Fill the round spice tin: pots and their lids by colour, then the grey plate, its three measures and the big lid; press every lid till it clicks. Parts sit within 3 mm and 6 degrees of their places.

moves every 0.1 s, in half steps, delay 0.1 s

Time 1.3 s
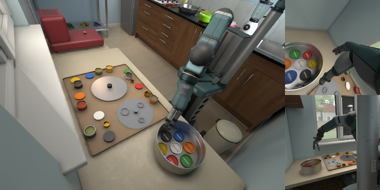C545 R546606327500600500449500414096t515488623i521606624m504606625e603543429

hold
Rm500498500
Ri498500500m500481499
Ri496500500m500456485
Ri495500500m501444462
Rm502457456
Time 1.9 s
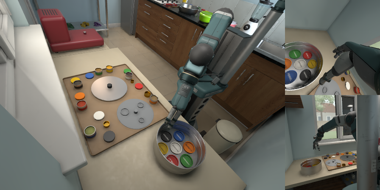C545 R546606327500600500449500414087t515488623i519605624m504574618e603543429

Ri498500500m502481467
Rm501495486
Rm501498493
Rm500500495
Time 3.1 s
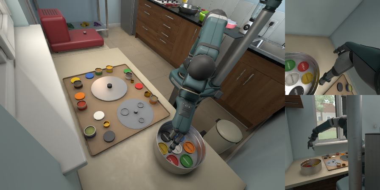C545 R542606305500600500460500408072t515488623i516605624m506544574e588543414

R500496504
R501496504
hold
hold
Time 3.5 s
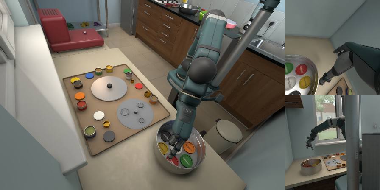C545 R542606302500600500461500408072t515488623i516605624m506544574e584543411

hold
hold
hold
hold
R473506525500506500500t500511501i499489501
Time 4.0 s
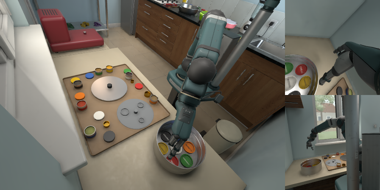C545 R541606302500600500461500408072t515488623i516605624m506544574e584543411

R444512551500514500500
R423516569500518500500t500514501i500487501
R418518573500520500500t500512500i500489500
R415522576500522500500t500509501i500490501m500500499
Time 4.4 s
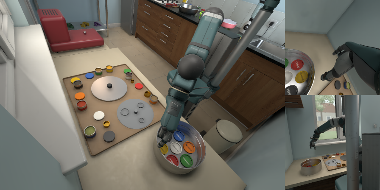C545 R532608310500600500454500411055t515499624i515594625m506544574e583541415

R412520578500522500500t500504500i500496500m500499500
R410518580500522500500t500510500i500491500m500500499
R412518580500522500500t501520498i502482498m500500497
R412518580500522500500t500503500i500496500m500500501
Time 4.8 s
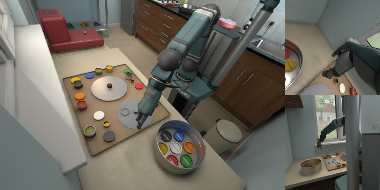C545 R515612326500600500441500419040t515508625i515584626m506543574e580540421

R412520578503522501500t500493500i500508500
R410520579503522501500m500500502
R410520580501522502500
R412520580500522500500t500498500
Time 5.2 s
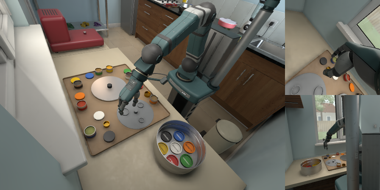C545 R498616341500600500429500430038t515510625i515583626m506543574e576540424

R412520580500522500500
R412520580500522500500
R413520582501520502500
R413518582501520502500
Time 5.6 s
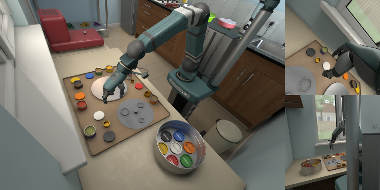C545 R483620355500600500420500440041t515508625i515586625m506544574e570541426

R412518580500520500500
R412520580500520500500
R412520580501520502500
R413520582501520502500
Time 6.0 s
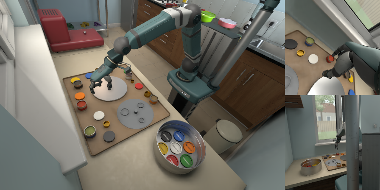C545 R464624372501600500411501454041t515508625i515586625m506544574e562545427

R415518581500518500500
R415520581500518500500
R414520579501518502500
R414520579501516502500
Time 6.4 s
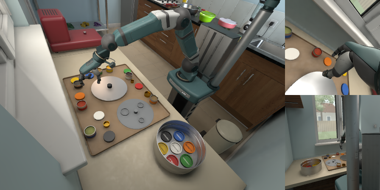C545 R446628388501600500406501467041t515508625i515586625m506544574e552550430

R416520578501516502500
R416520578501516502500
R417520580501516502500
R417520580501514502500
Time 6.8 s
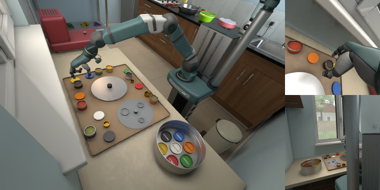C545 R429632404501600500402501478041t515508625i515586625m506544574e540559433

R420524577501514502500
R432528564500512500500
R449530547500508500500
R471520526501504502500
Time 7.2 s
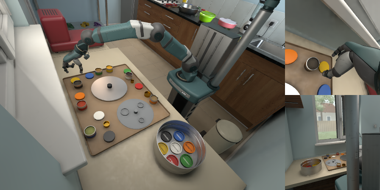C545 R413637419501600500401501487041t515508625i515586625m506544574e528573437

hold
hold
hold
R502516499
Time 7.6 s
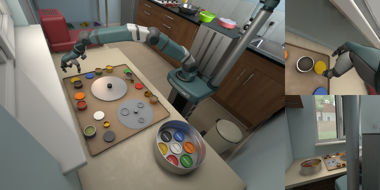C545 R409640422500600500401500489041t515508625i515586625m506544574e525578438

R503532497
R505544496
R503548497
R501556497500500500500
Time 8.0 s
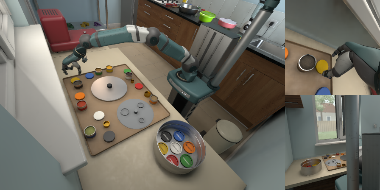C545 R410645421500600500401500489041t515508625i515586625m506544574e525578438

R501562497
R500548500
R500528500
hold
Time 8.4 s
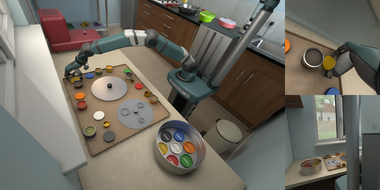C545 R410657421500600500401500489041t515508625i515586625m506544574e523582438

R500508500
hold
Ri499500500
Rt500504500i500495500
R501504502
R501500502i500495500
Rt500504500i500495500
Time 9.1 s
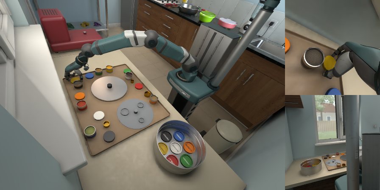C545 R410657421500600500401500489040t515509625i515584625m506544574e523582438

Rt500504500i500495500
R500500500i500495500
Rt500499500i500499500
Rt500503500i500496500
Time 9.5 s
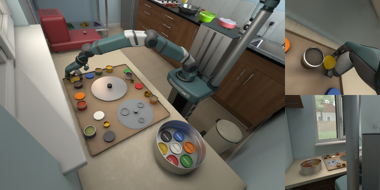C545 R410657421500600500401500489035t515512625i515579625m506544574e523582438

R503496501t501509499i501491499m500500497
R512472508t501514498i501487498
R524444519500502500500m500500497
R545436534500504500500t500514498i501486498m500500497
R564446546500506500500m500500497
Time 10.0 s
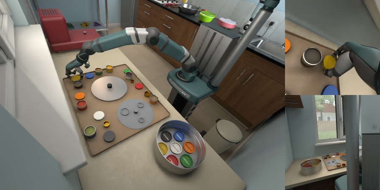C545 R412651423500600500401500489033t515513624i515578625m506544571e526576439

R577462557500508500500m500500497
R583472561499510498500m500500497
R583480563499510498500
R583484563499510498500t501514499m500500497
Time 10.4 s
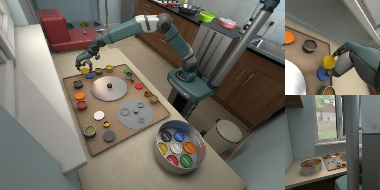C545 R427643433499600500400499495032t515513624i515578625m506544568e538559443

R584484565500510500500
R584484565501512497500m500500497
R584486565501512497500
R581490564501512497500
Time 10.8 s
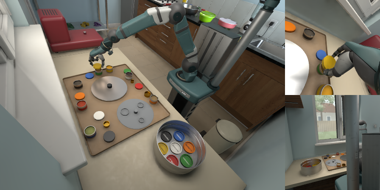C545 R444639446499600500400499503033t515513624i515578625m506544565e553547447

R567500554500510500500m500501499
R550510541499508498500
R526510524
R511504511499502498500
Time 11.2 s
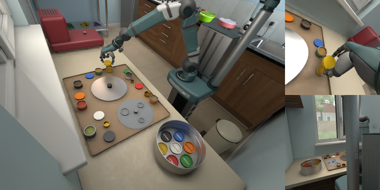C545 R458639456499600500401499510033t515513624i515578625m506545563e563542450

hold
hold
hold
hold
R500518500501500502500
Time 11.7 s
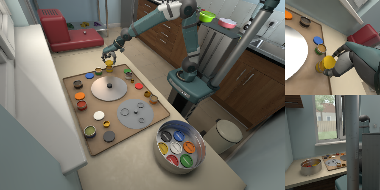C545 R460640458500600500401500511033t515513624i515578625m506545563e564541450

R500534500499502503500
R500540500
R500532500
R500524500
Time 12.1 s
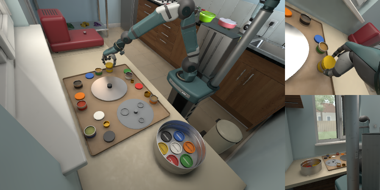C545 R460645458499600499401499512033t515513624i515578625m506545563e561542451

R500518500
R500510500
hold
hold
